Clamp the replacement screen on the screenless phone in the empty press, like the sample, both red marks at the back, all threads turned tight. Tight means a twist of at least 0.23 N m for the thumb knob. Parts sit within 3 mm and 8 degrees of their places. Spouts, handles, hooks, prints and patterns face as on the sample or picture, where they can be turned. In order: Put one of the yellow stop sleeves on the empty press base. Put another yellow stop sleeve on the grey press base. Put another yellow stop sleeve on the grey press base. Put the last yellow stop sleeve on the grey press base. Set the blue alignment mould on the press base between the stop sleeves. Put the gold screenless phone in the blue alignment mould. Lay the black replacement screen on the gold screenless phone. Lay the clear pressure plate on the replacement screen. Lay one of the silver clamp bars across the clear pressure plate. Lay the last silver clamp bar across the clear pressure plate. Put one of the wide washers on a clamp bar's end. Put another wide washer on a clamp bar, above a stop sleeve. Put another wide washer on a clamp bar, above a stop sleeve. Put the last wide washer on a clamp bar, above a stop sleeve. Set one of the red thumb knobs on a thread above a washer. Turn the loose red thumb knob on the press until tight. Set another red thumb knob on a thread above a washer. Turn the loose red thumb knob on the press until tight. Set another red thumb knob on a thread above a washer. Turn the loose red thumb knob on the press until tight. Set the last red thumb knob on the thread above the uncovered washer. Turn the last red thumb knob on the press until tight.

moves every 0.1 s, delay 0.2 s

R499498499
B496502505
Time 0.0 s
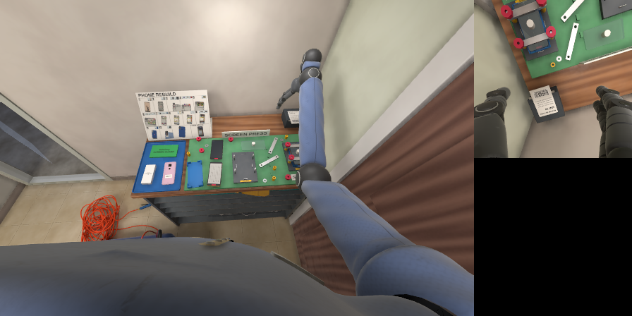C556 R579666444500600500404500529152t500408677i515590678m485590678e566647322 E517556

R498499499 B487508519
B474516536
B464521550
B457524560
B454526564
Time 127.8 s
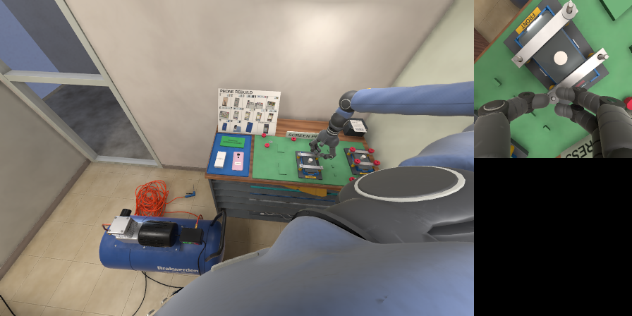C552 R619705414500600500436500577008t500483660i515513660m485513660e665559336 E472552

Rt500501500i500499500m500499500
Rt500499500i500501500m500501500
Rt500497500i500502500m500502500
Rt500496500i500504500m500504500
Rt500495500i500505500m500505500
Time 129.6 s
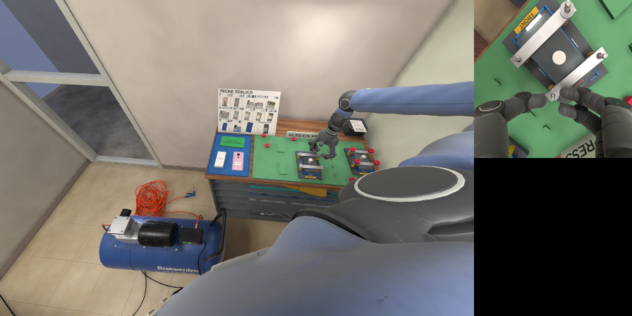C552 R617703415500600500438500579019t500478659i515520660m485520660e665559336 E472552

R464490520500509500500
R457495524500511500500e479524528
R453497525499512500500e474525532
R448497529500513500500e469526536
R448498528500513499500
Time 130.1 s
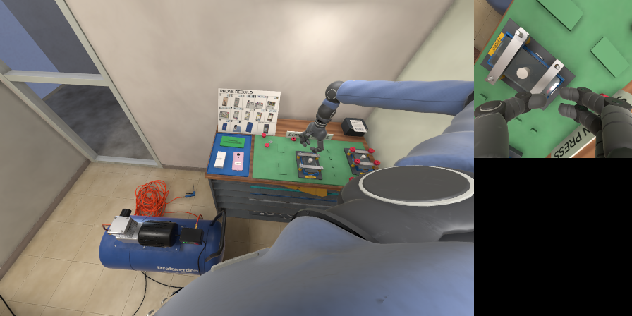C552 R599698425500600500453500588019t500478659i515520660m485520660e657568346 E472552

R451498526500512500500
R451498525500512500500
R452499525501512500500
R452501526501512500500
R454508525501512499500
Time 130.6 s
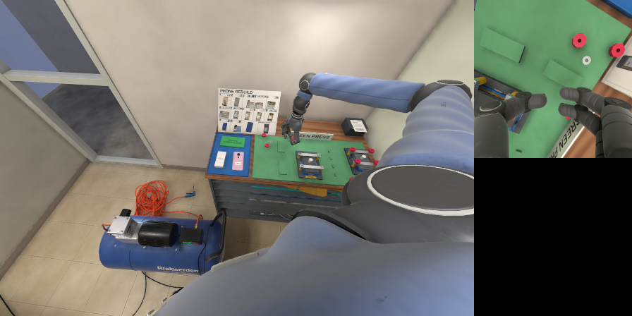C552 R572698440500600499474501597019t500478659i515520660m485520660e640580363 E472552

R458516522500511499500
R471523515500510500500
R486524507501508500500
R496516500
hold
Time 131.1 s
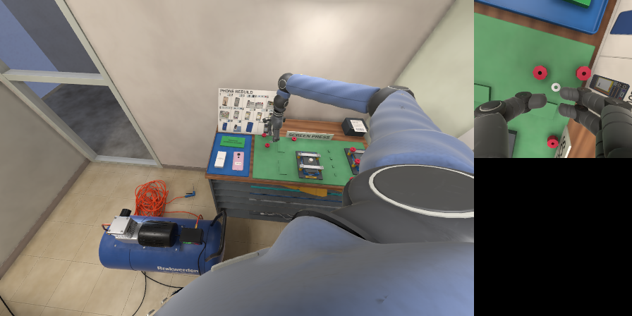C552 R555708450500600499494501600019t500478659i515520660m485520660e623591373 E472552

hold
hold
R500506500
R500514501
R500517501e493506502
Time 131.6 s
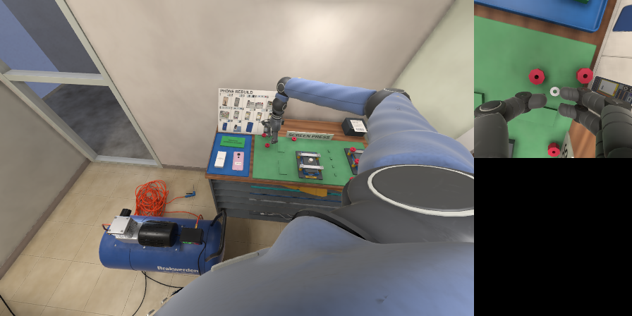C552 R555711451500600500494500600019t500478659i515520660m485520660e622593373 E472552

R500515500
R500509499
R500506497
hold
hold
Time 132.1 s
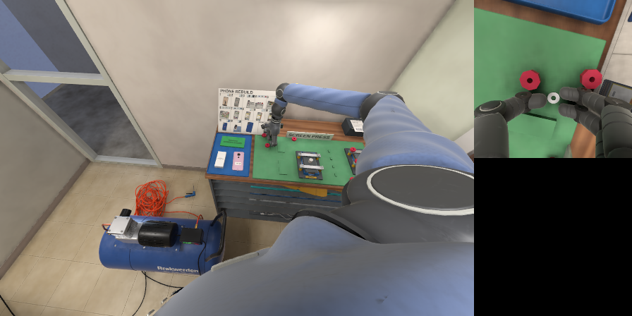C552 R555719451500600500494500600019t500478659i515520660m485520660e620595373 E472552

hold
hold
R500499499
hold
hold
Rt500505500i500495500m500495500
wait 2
Rt500503500i500495500m500495500
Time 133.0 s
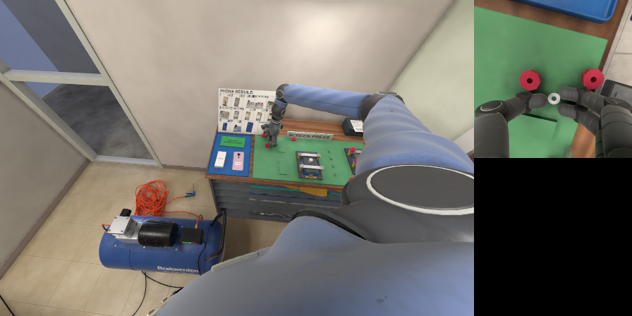C552 R555719451500600500494500600012t500482658i515517660m485517660e620595373 E472552

Rt500503500
Rt500499500i500501500m500501500
Rt500500499i500500499m500500499
Rt500502498i500499499m500499499
hold
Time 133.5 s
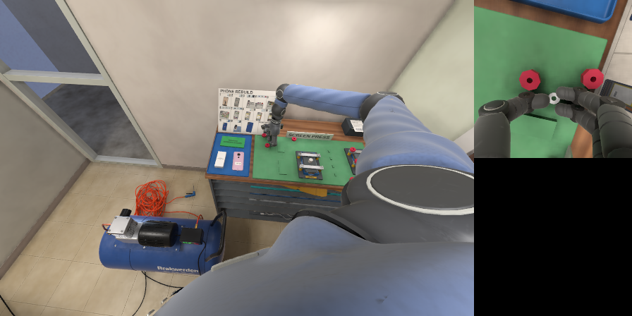C552 R555719451500600500494500600009t500483658i515514660m485515660e620595373 E472552

Ri500498499m500498499
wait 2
R499494498
R499489498
R500482498
R501476497500499500500
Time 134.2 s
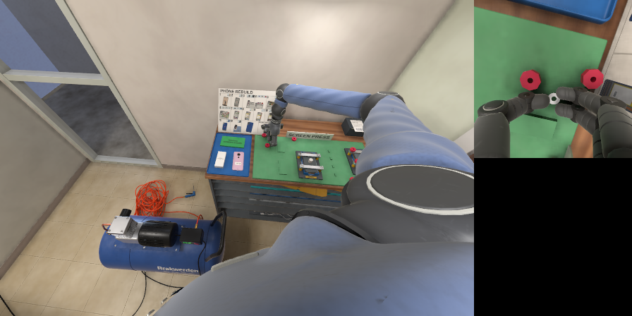C552 R555717451500600500494500600008t500483658i515514659m485514659e621595373 E472552

R504471495
R509468492500499500500
R516469485500498500500
R524473478500497500500
R532482470
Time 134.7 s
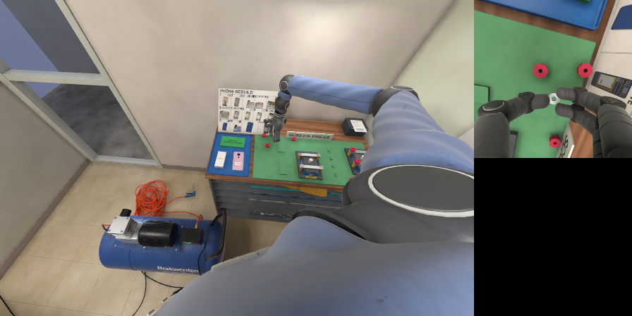C552 R559703448500600501492500600008t500483658i515514659m485514659e629588370 E472552

R538490466499498500500
R541496464499497500500
R541498464499497500500
R541499464499497500500
R539500465
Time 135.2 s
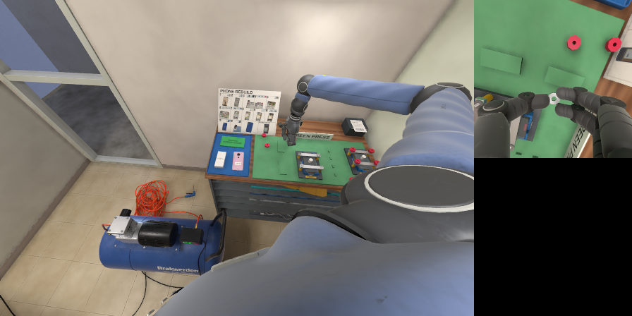C552 R579698431501600500487500599008t500483658i515514659m485514659e647577356 E472552

R533503469500498501500
R525505476500498501500
R513503487
R504500496
hold
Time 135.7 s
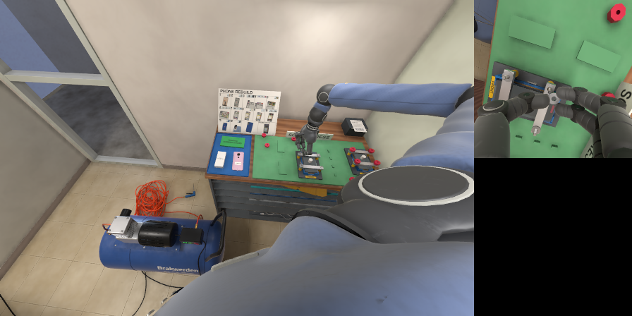C552 R594701418500600500484500599008t500483658i515514659m485514659e658568344 E472552

R499498499
R499498498
R496500496
R492502494
R493503495
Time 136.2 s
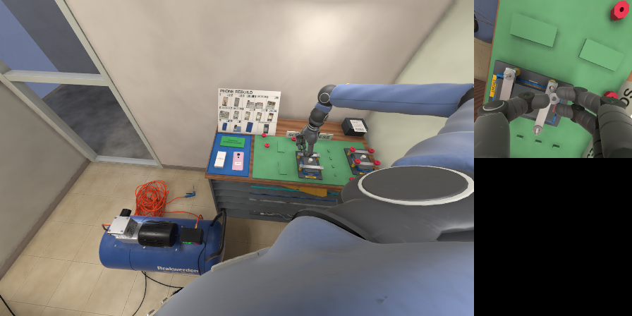C552 R594701417500600500484500599008t500483658i515514659m485514659e659568344 E472552

R497502498
R499502499
R500502498
R500503498
R499502498
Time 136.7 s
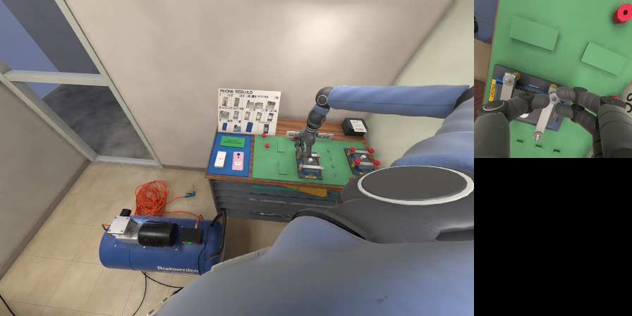C552 R592703416500600500484500599008t500483658i515514659m485514659e658569345 E472552

R499501498
hold
hold
hold
R500502499
R500505499
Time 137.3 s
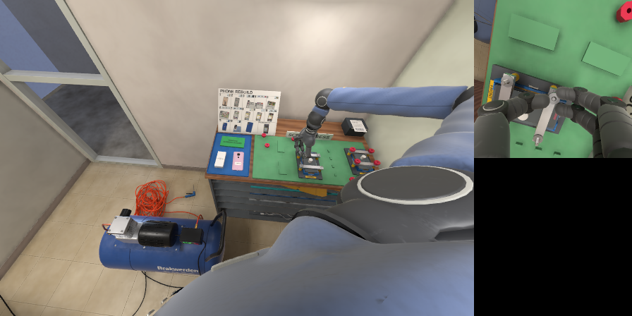C552 R592704416500600500484500599008t500483658i515514659m485514659e658570345 E472552

R499505499
R499503499i500498500m500498500
Rt500501500i500499500m500499500
Rt500499500i500501500m500501500
Rt500498500i500503500m500503500
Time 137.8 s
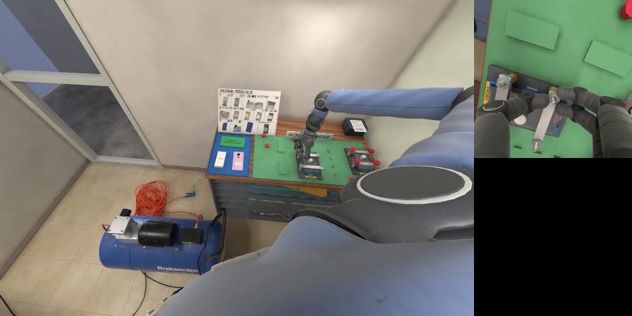C552 R592707416500600500484500599008t500483658i515514660m485514660e657571345 E472552

Rt500496500i500504500m500504500
Rt500496500i500505500m500504500
Rm500503500
hold
hold
